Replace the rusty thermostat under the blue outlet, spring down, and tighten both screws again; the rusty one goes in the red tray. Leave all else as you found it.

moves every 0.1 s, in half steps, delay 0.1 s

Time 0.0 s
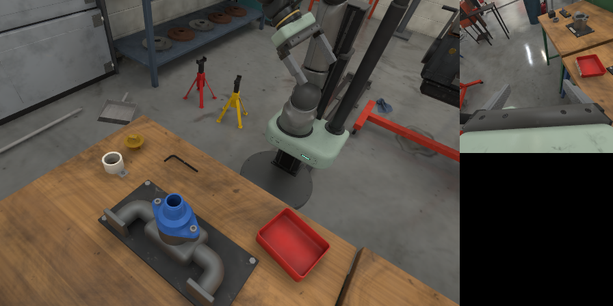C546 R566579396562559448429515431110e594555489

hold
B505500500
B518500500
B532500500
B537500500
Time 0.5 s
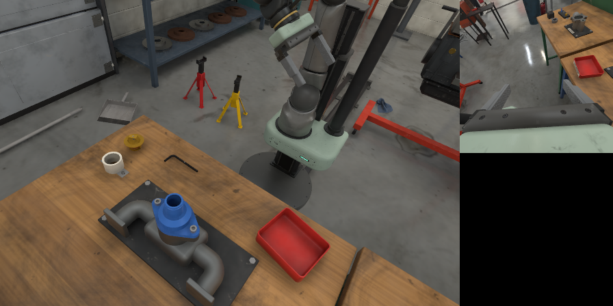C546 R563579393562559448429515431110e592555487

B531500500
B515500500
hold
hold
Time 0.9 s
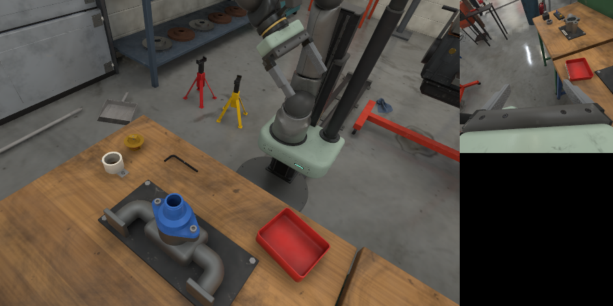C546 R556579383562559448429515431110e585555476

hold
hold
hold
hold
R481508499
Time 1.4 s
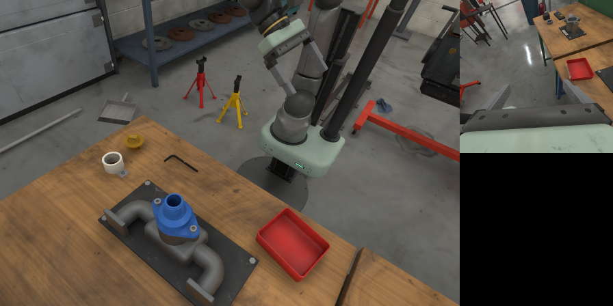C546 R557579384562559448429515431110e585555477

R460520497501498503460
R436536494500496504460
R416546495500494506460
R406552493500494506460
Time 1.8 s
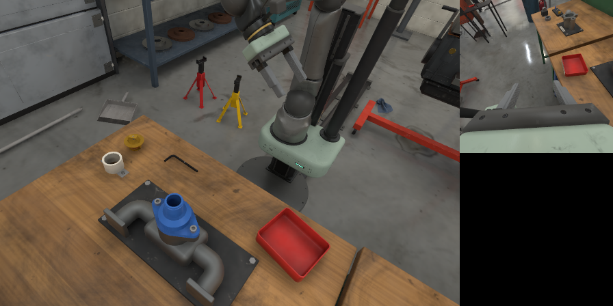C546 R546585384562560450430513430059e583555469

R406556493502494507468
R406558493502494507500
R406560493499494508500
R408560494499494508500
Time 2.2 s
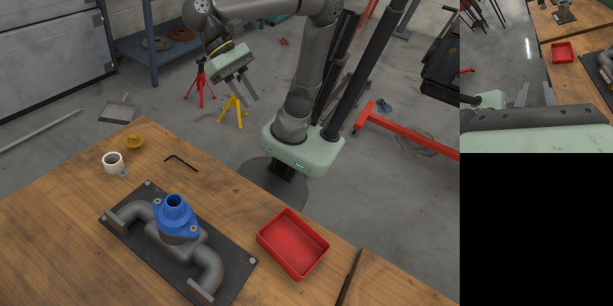C546 R525597382561564453433510427026e574557448

R408560494499494508500
R409562492499494508500e426540449
R409562492500494506500e419540470
R410564493500496506500e420544475
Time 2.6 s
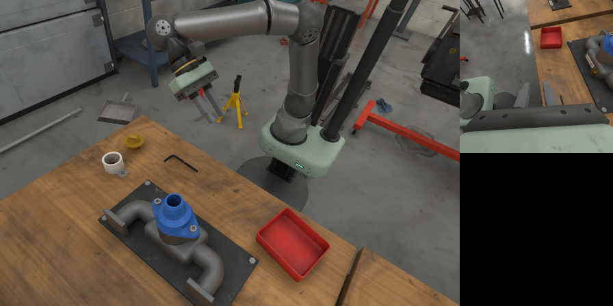C546 R505611381559567456436505423026e559565434

R413566491499496508500e421546482
R418568489499494508500e425550483
R426566490498496506500e435552481
R452556490499498504500
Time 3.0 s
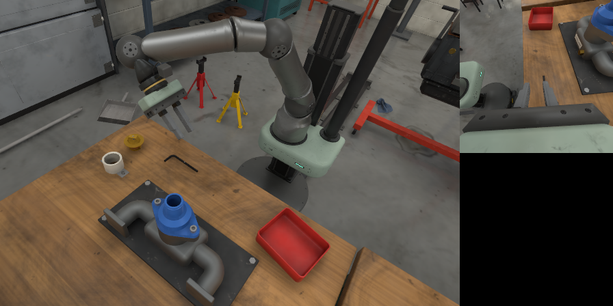C546 R486625380558570458439502421026e541576429

R477540493499498504500
R493520495
hold
hold
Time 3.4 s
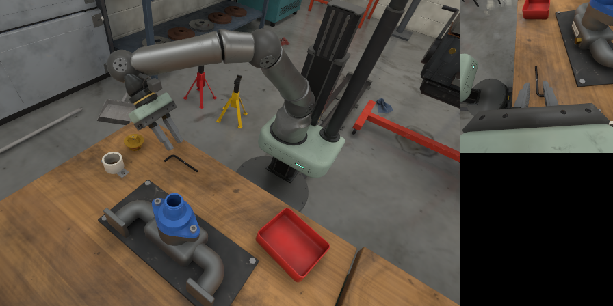C546 R481633378557570458440500420026e534582427

hold
hold
R507518494
R513536490
R518542488
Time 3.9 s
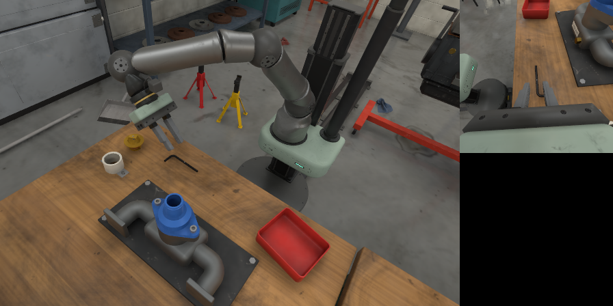C546 R481634378557570458440500420026e535582426

R518538488
R512530492
R503522497
hold
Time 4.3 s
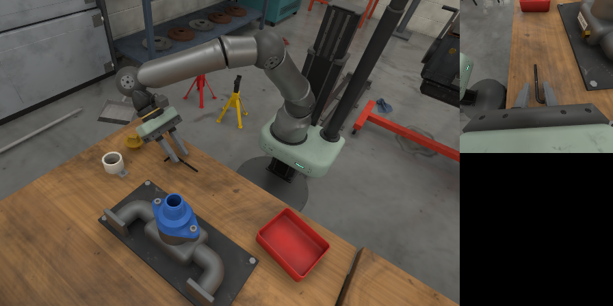C546 R485642375557570458440500420026e536582424

R500506500
hold
R500506500500500500474
hold
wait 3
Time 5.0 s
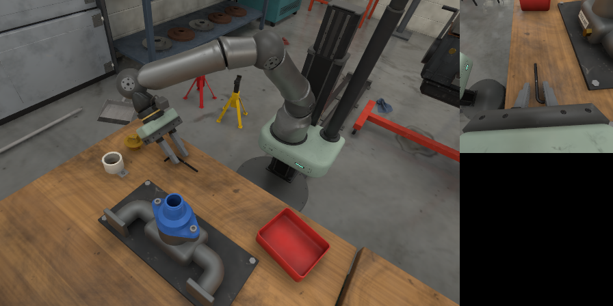C546 R485643375557570457440500420026e536582424

hold
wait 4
R501504498
R501498498e504494495
R501490498e504484495
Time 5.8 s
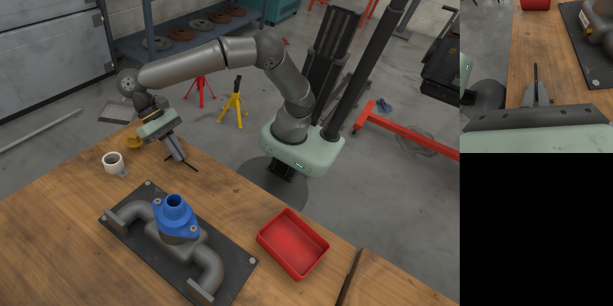C546 R485643376557570457440500420006e536582424

R501478498e503476499
R498470499e500468500
R498462499e500462500
R500456500e502456501
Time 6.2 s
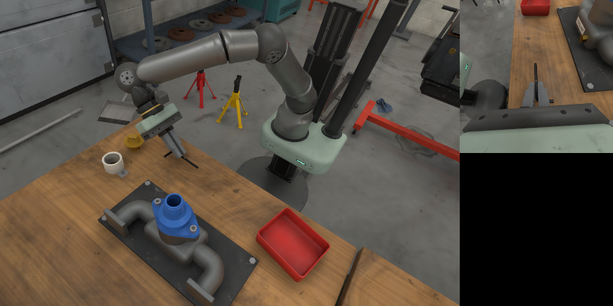C546 R485638375557570457440500420006e536577424

R500452500e503454503
R500446500e503454503
R499448502e504456501
R500456500e502458501
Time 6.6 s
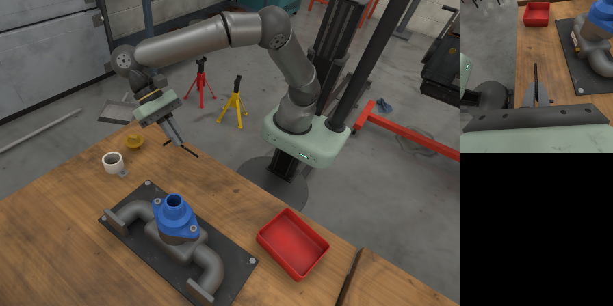C546 R485626375557570457440500420006e536567424

R500460500500500500500e500458500
R500460500e500458500
R500458500e502458501
R500458500e502458501
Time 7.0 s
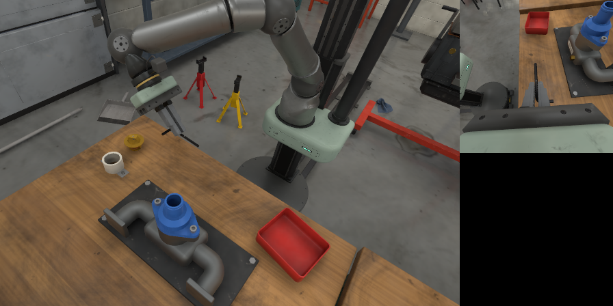C546 R485617375557570457440500420006e536558424

R500460500e500458500
R500460500e500458500
R500460500e500458500
R500458500e500458500
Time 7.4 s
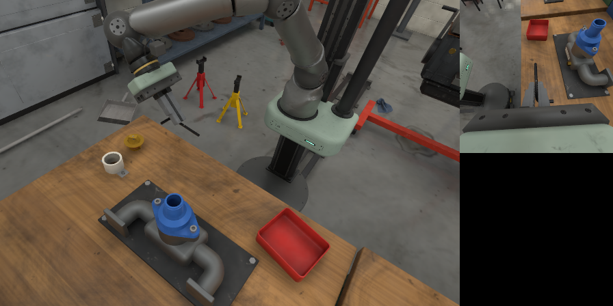C546 R485608375557570457440500420006e536548424

R500456500e502458501
R500458500e502458501
R500460500e500458500
R500460500e500458500
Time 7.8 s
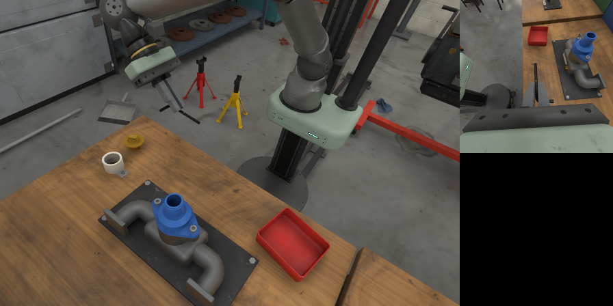C546 R485598375557570457440500420006e537539424

R500458500e500458500
R500456500e502458501
R500460500e500460500
R500460500e500460500
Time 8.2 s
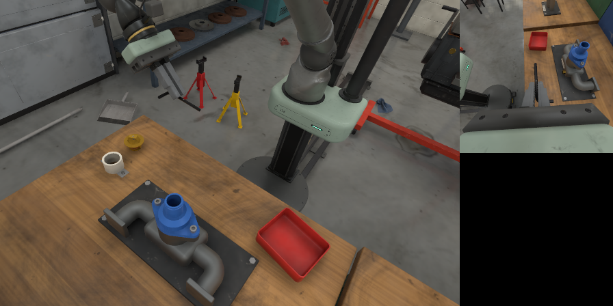C546 R485589375557570457440500420006e537530424

R500460500e500460500
R500460500e500460500
R500460500e500460500
R500462500e500460500
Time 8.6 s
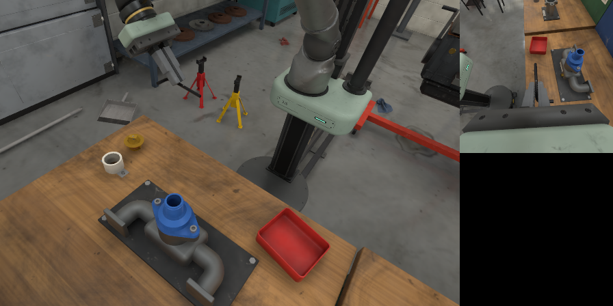C546 R485580375557570457440500420006e537521424

R500460500e500460500
R500458500e500460500
R500460500e500460500
R500462500e500460500
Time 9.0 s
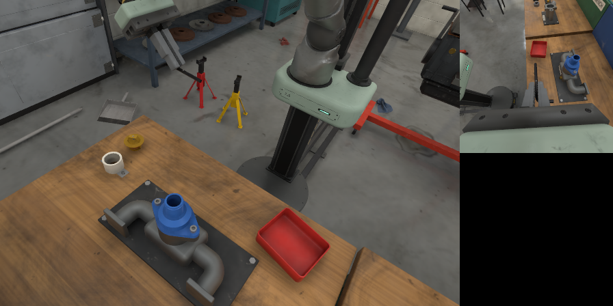C546 R485571375557570457440500420006e536512424

R500464500e501460498
R500470500e499460497
R500478500e499470497
R500486500e500484500
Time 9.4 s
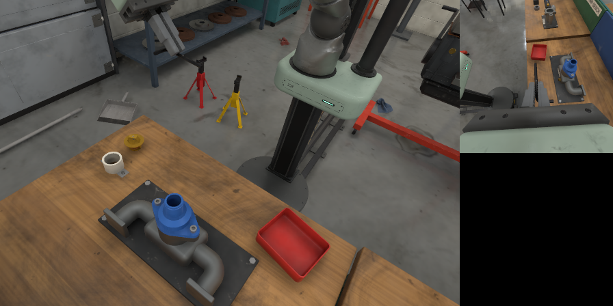C546 R485564375557570457440500420006e536503424

hold
hold
hold
hold
R503498493505490509500
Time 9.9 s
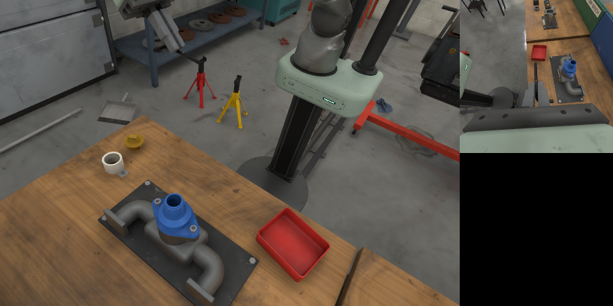C546 R485563375557570457440500420006e536501424

R507500483510476517500
R512506464513458527500
R513512451516446536500
R515516441515438545500
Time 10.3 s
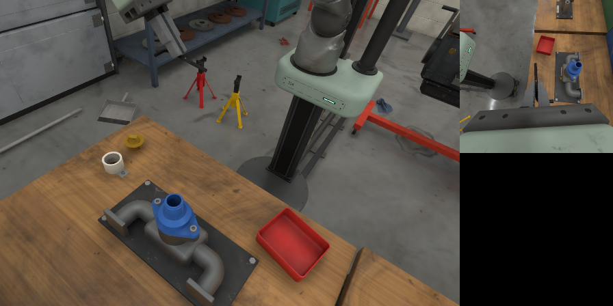C546 R486564370553582477461499408006e538503419

R513518439510432551500
R510518437503430553500
R507518434496430554500
R508518432488430553500
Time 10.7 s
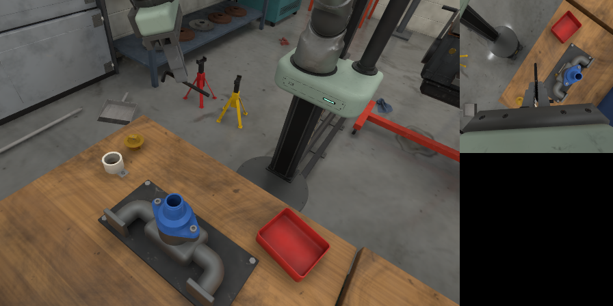C546 R489568356522597502512499401006e547505409

R508520430482430551500
R509520428475430546500
R510522425469430541500
R514526422461430538500
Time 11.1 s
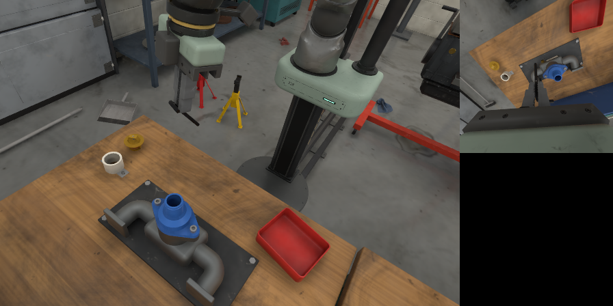C546 R490573340486598489562500422006e561499408

R518532421457432532500
R521538425456436524500
R519542430457442517500
R517544440461450512500
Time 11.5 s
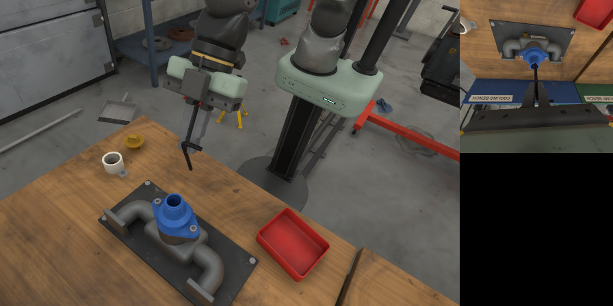C546 R494580322480585451593500463006e560494415

R517546451467460506500
R512544464478472502500e415536518
R506542479487486499500
R505542487
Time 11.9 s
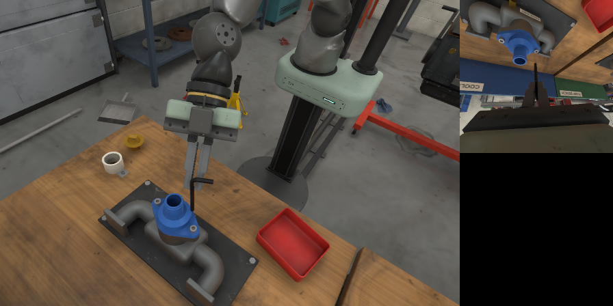C546 R497590312492572431599501489006e541500420

R502544494
R501532498
hold
hold
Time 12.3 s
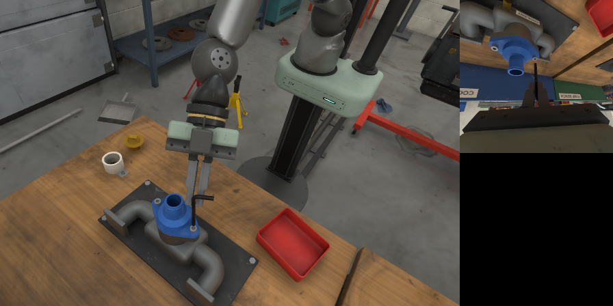C546 R498598311492571430599500489006e535505420

hold
hold
R500508500
R500514500
R498514499
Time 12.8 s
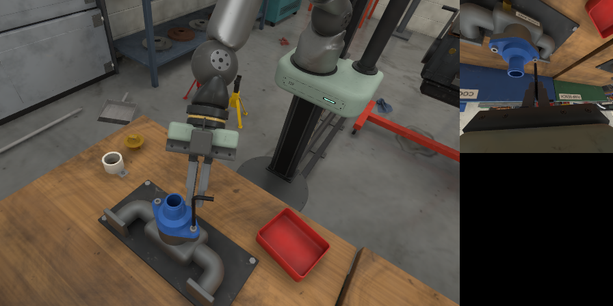C546 R498599311493571430599500489006e534505420

R500508500
R501506498
R500506500
R500504500
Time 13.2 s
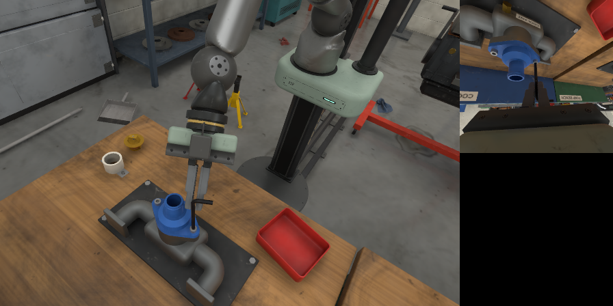C546 R498601311492571430599500489006e533507419

R500504500
R500504500
hold
hold
